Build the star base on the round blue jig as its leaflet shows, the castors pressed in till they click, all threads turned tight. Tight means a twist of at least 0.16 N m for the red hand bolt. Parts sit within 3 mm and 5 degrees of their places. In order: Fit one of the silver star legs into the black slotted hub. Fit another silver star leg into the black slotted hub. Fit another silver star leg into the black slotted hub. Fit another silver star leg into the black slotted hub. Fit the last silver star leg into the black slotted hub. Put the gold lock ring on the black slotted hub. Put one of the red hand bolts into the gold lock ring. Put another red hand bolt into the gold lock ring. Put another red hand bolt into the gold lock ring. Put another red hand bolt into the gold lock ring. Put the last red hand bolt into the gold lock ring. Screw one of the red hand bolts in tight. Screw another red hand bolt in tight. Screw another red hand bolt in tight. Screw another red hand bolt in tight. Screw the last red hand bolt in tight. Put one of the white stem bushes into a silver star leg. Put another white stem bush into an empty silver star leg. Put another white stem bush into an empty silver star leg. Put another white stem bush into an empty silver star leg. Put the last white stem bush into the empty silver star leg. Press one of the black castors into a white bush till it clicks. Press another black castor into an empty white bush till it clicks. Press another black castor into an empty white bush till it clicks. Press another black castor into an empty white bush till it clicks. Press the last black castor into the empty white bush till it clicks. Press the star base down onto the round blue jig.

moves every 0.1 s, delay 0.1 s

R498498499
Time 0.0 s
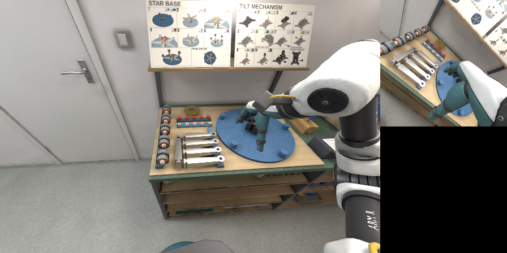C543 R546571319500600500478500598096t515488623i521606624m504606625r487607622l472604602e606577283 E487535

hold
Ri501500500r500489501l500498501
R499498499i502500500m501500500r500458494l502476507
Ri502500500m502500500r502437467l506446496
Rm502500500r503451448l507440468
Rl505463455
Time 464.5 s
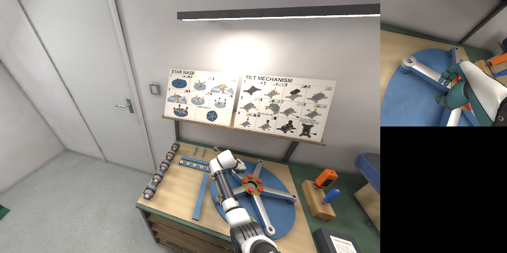C536 R564675373501600500584500554027t515526624i524568625m506568626r490540566l478539559e544631278 E487535

R467514518501481500500
R466516514501481500500
R466517511501482499500
R470516507501485500500
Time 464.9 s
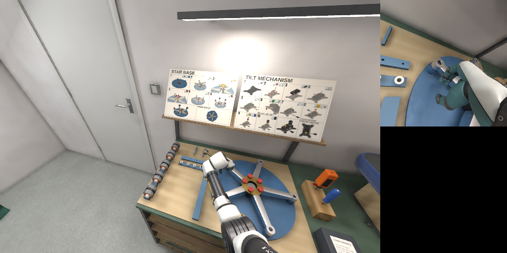C536 R551681381501600500567499574027t515526624i524568625m506568626r490540566l478539559e538629281 E487535

R477513504501489500500
R488507502501494500500
R495502500
R499498499
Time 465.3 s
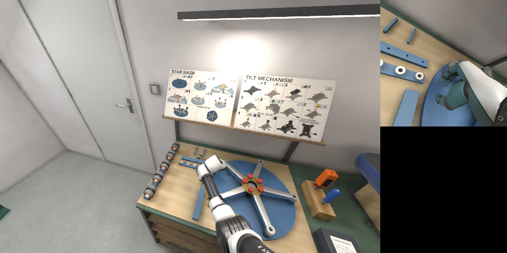C536 R543687383501600501556498583027t515526624i524568625m506568626r490540566l478539559e533629282 E487535

hold
hold
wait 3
Re501507499
Re501511499
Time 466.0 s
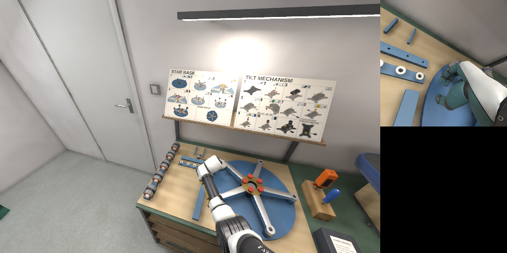C536 R543686383501600501556498583027t515526624i524568625m506568626r490540566l478539559e533629282 E487535

Re501515499
R499495500e501515499
Re501517499
Re501519500
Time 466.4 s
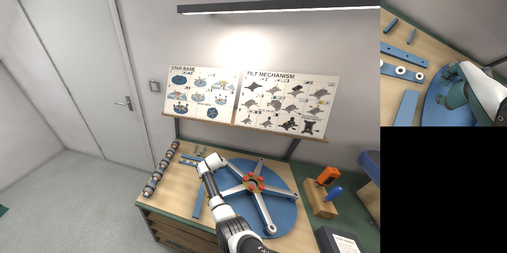C536 R543681382501600501556498583027t515526624i524568625m506568626r490540566l478539559e533628281 E487535

Re501520500
Re501521501
Re500522502
Re500523503
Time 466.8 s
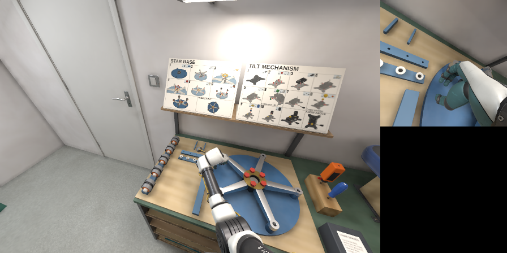C537 R543673381501600501556498583027t515526624i524568625m506568626r490540566l478539559e534628279 E487535

Re500523503
Re500523504
Re500522505
Re500522505
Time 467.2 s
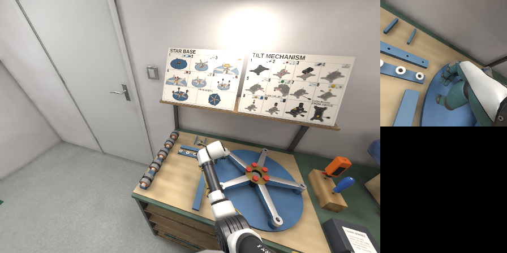C538 R544663379501600501556498583027t515526624i524568625m506568626r490540566l478539559e534628278 E487535

Re500521506
Re500521506
Re500521507
Re500521508
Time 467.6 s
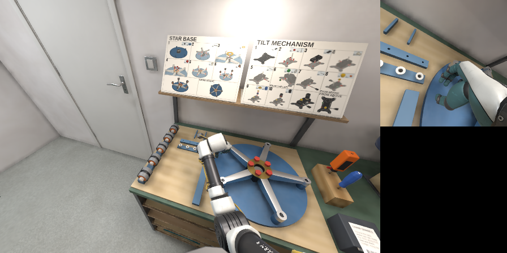C539 R544653375501600501556498583027t515526624i524568625m506568626r490540566l478539559e534627277 E487535

Re499521508
Re499521509
Re499520509
Re500517508
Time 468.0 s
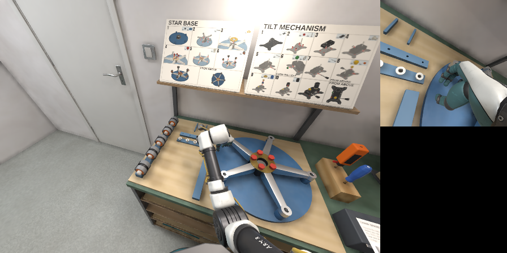C541 R545643372501600501556498583027t515526624i524568625m506568626r490540566l478539559e534625277 E487535

R500498499e500513507
R500499499e500510506
Re500509505
R499500499
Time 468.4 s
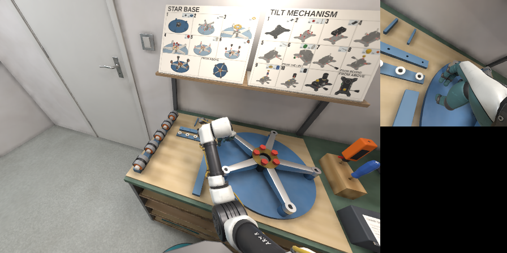C542 R546636369501600501556498583027t515526624i524568625m506568626r490540566l478539559e534625277 E487535

Re501504502
hold
hold
hold
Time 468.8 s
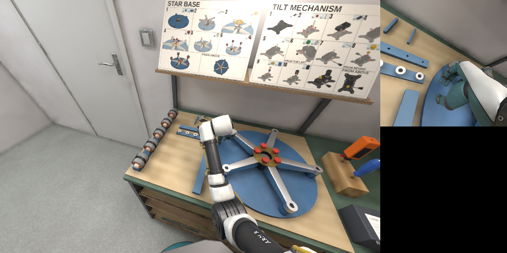C543 R546634368501600501556498583027t515526624i524568625m506568626r490540566l478539559e534625277 E487535

R494501504500495500500
R488502511500491500500
R481503518501486500500
R478505521501484500500
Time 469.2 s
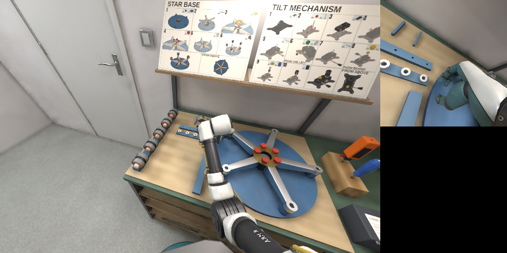C543 R543635371501600501549498587027t515526624i524568625m506568626r490540566l478539559e534624278 E487535

R480505519501485500500
R485503515501488500500
R491501508501493500500
hold
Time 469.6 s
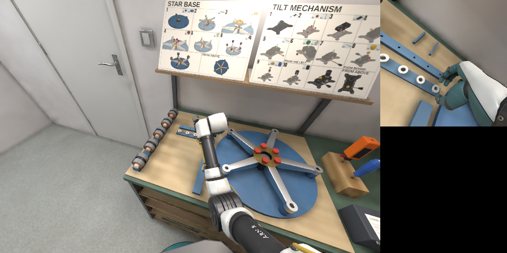C543 R536637379501600502531498595027t515526624i524568625m506568626r490540566l478539559e532621281 E487535

hold
R499498499500500500500
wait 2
R499505499
R499511500
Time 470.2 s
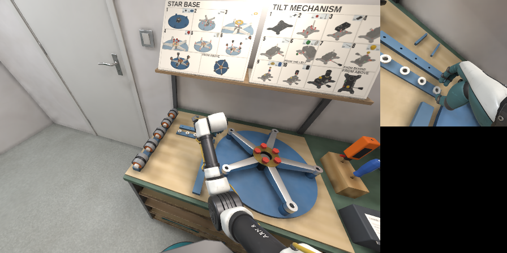C543 R536637379501600503531497595027t515526624i524568625m506568626r490540566l478539559e531621281 E487535

R499514500
R500512500
R500508499
hold
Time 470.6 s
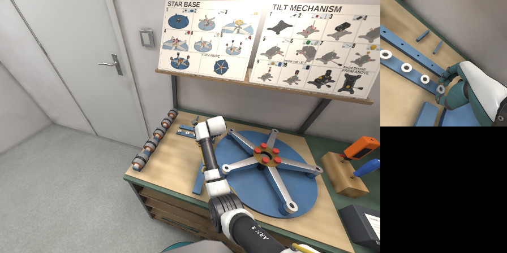C543 R536643379501600502531498595027t515526624i524568625m506568626r490540566l478539559e532622280 E487535

hold
Rt500505500i500496500m500495500
hold
R499498499i500495500
Rt501511497i499495499m500494498r500500499
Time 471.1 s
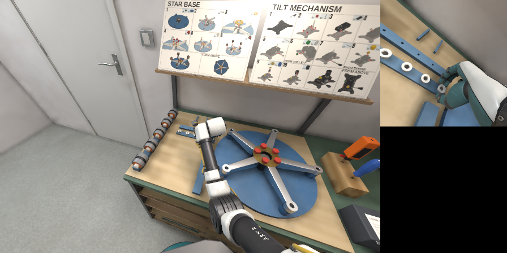C543 R536643379501600502531497595020t515529624i524565625m506564626r490540566l478539559e532622280 E487535

Rt502523492i498489497m500489495r500500497l501500497
Rt503528488i498487495m500486493
R499496499t501523491i498489496m500487494r500500497
R499488499t500518494i499492497m499489495r500500497l501501498
